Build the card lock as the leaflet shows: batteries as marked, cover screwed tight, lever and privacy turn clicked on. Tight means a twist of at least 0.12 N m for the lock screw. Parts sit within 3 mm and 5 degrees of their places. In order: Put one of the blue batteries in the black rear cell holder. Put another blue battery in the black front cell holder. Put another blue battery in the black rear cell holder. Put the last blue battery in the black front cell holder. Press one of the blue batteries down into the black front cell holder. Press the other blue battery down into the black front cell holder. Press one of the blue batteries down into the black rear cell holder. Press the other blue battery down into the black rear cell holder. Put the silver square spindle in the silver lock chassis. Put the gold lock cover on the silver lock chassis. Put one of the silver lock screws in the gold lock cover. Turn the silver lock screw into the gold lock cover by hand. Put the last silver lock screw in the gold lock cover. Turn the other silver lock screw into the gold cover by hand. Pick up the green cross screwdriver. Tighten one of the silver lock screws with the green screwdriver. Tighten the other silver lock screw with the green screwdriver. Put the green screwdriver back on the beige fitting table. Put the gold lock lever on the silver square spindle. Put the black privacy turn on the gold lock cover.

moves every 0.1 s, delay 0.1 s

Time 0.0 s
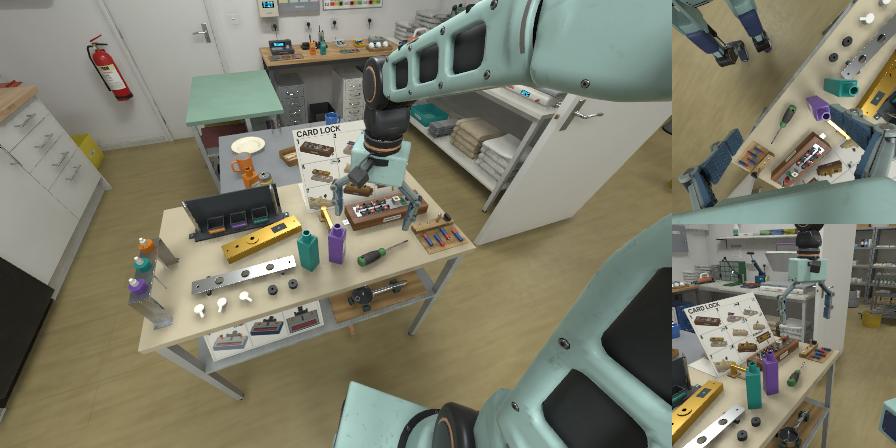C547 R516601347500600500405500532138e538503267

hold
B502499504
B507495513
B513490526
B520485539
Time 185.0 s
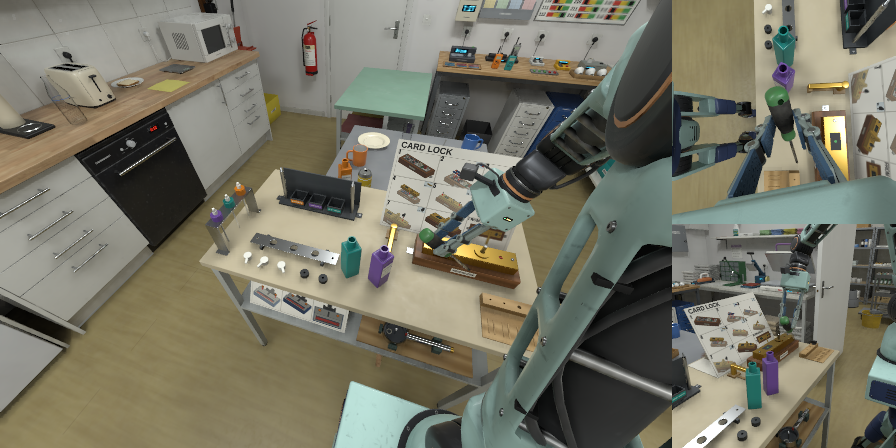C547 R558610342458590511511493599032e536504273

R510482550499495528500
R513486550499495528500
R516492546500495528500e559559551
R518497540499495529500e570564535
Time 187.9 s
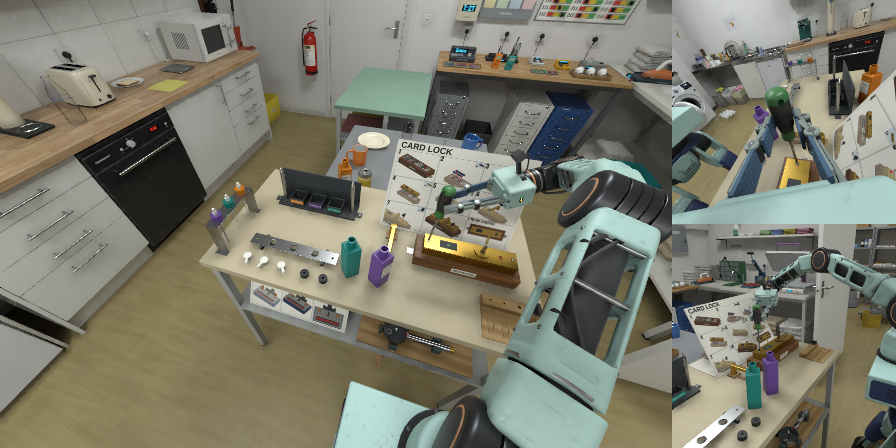C547 R573614374405531496496500600033e591561310

hold
hold
hold
R500504500
R500505500500502500500
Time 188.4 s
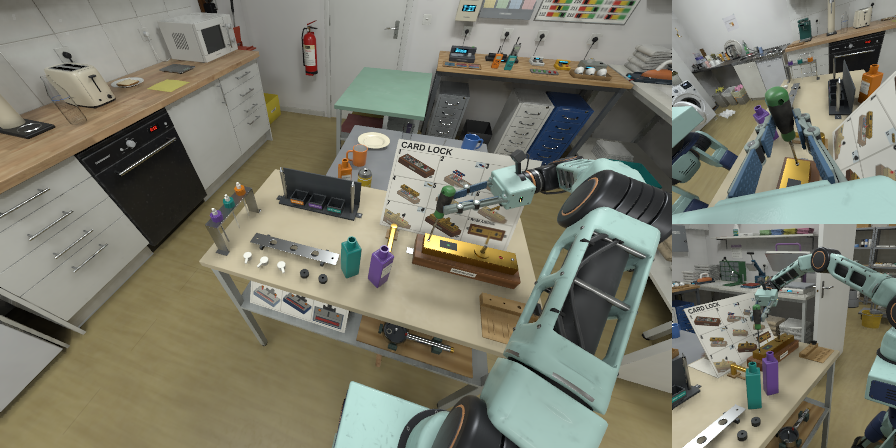C547 R573614374405531496496499600032e591561310

R500504499500508500500
R501504498500514499500
R501504498499518499500
R501504498499518499500
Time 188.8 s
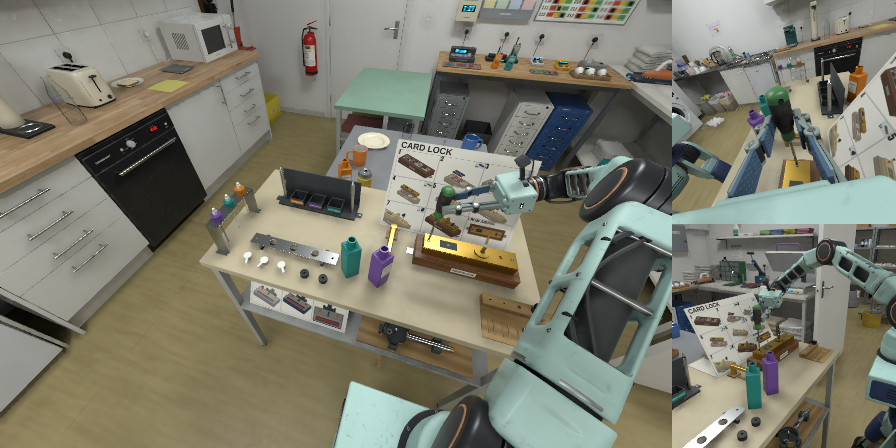C547 R573614373405530511511499599033e592554306

R501504498499518499500
R500504498498518498500
R500504497498517498500
R500504497498517499500
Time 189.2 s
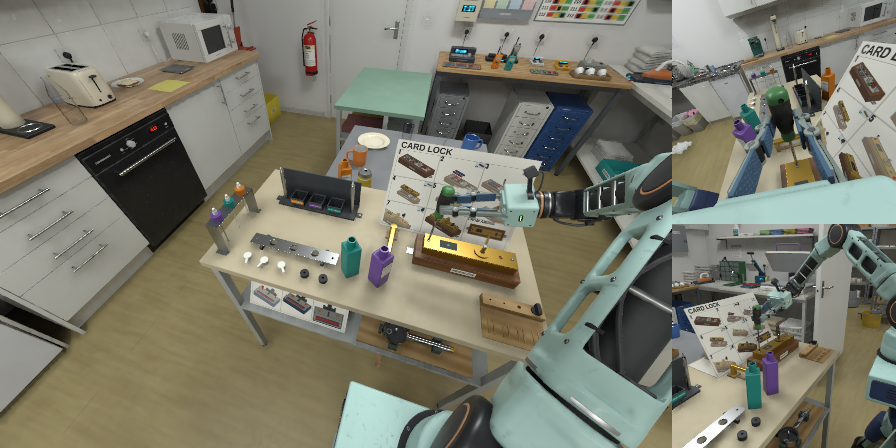C547 R573614373411530534536498593033e590539296

R501504497498518499500
R500504497497518499500
R499504497497518499500
R499504497497516500500
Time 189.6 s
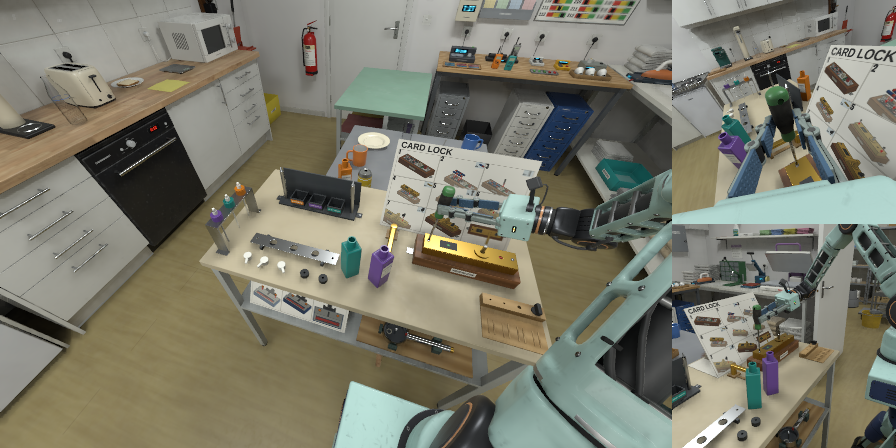C547 R573614371426530560563498578033e586528287

R500504498497509500500
hold
hold
R500504499498500500500
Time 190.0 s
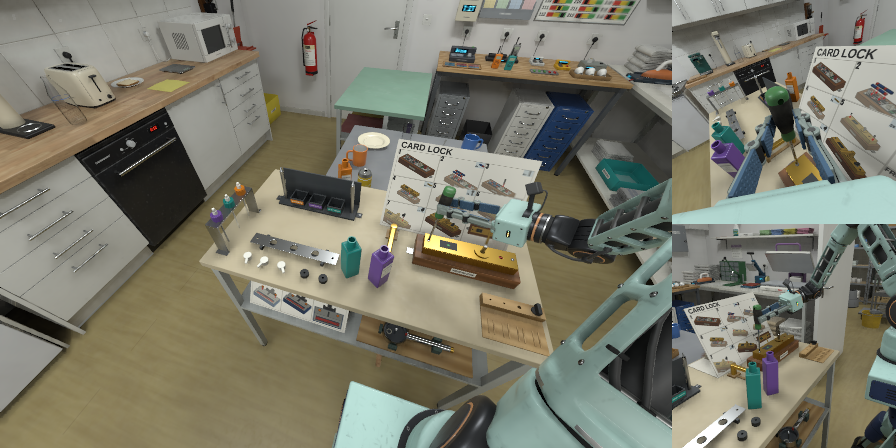C547 R573614371434531568571498570032e582523283

hold
hold
R499504499498502500500
R499504499498508500500
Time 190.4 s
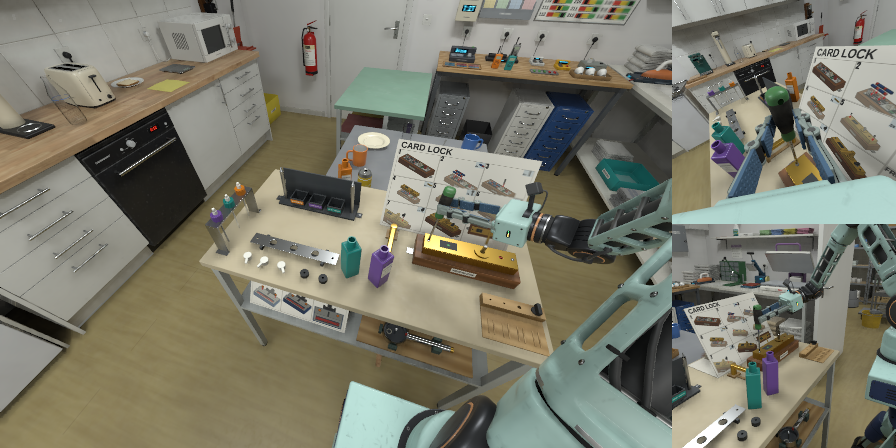C547 R573614371434531568572498570032e583523283

R498504498498514500500
R498504498498517500500
R498504498498518501500
R498504498497517501500
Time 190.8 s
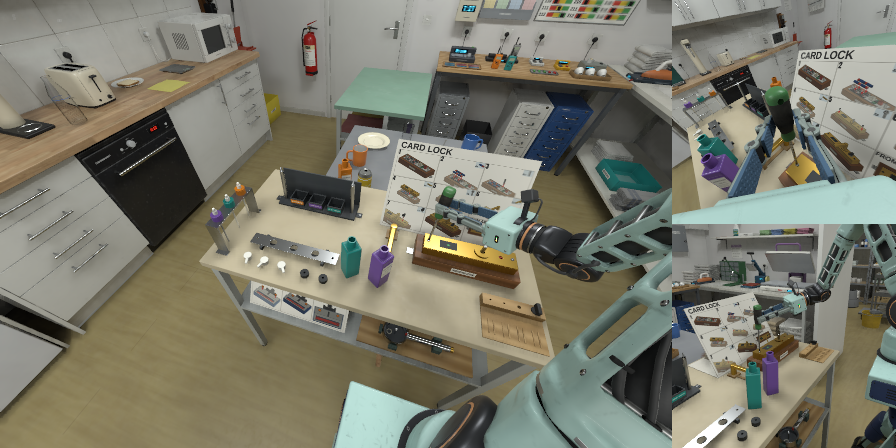C547 R572614370448530580584498555032e578518279

R497504498497517501500
R497504498497517501500
R497504498498517501500
R497504499498517502500
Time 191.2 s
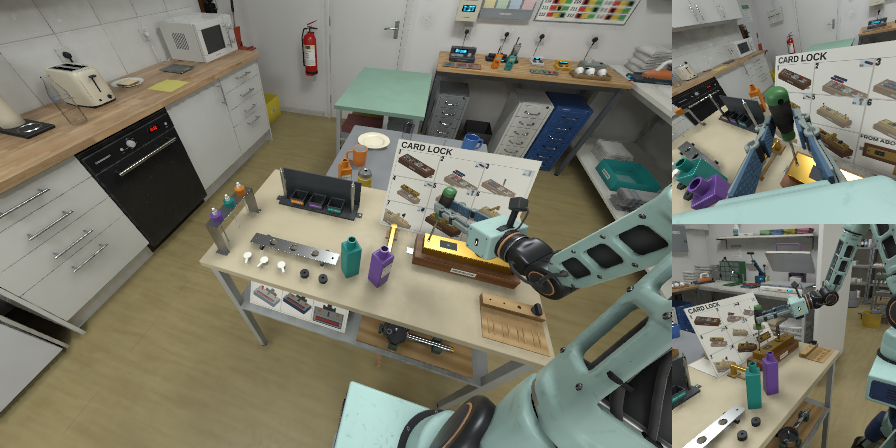C547 R571614369476530592597498526033e571513276

R497504499497516502500
R498505499497510502500
hold
R499505499
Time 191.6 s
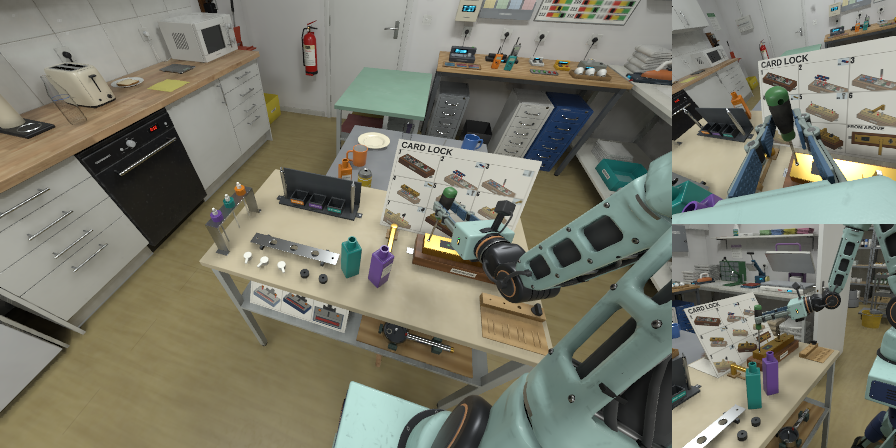C547 R571614369494530595600498507032e564510276

hold
R498505499498500501500
R499505500498503501500
R500505500498505501500
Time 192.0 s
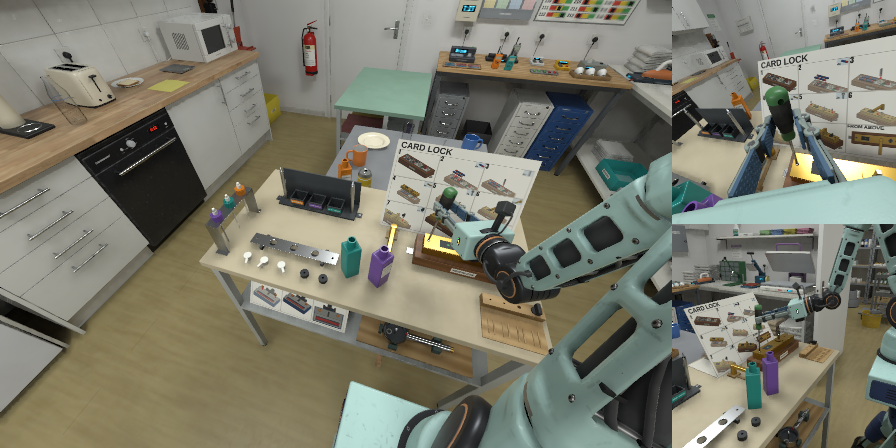C547 R571614369494530595600498507032e564510276

R500505501498505501500
R500505501498504501500
hold
hold
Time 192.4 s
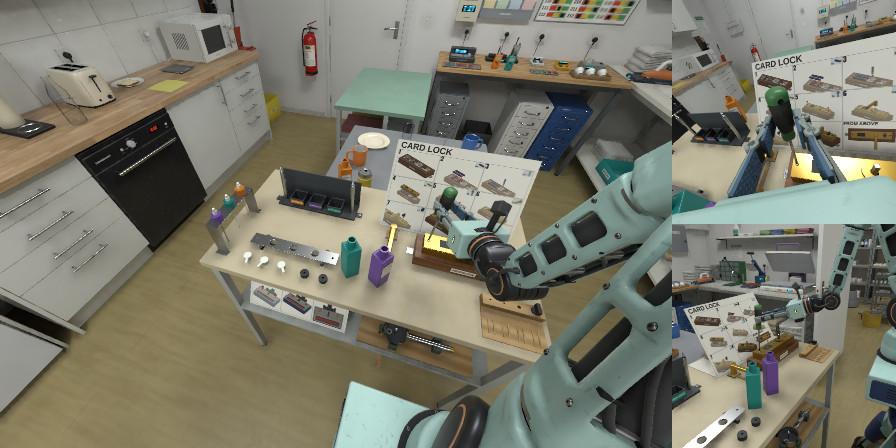C547 R571614369501531595600499500032e561509276

hold
R500502500
R500498501
R500492502499495501500
R500487504499490501500
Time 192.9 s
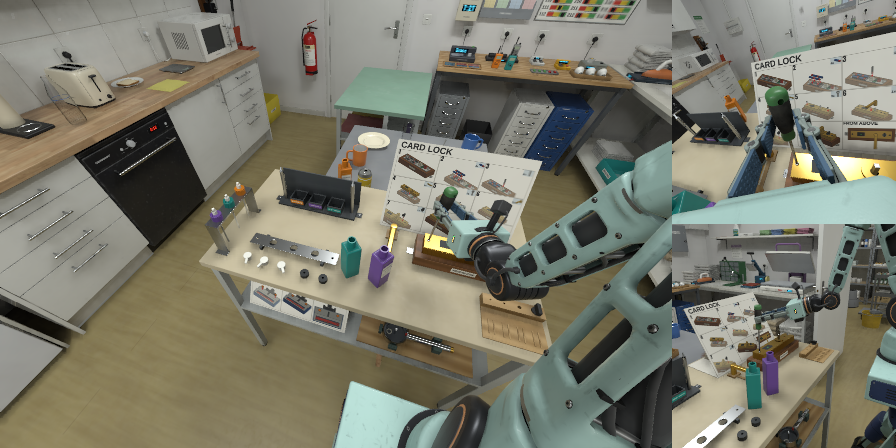C547 R571614369501532595600499500033e560509275

R503488506499483500500
R504492509500476500500
R505495509500471501500
R504497507500469500500
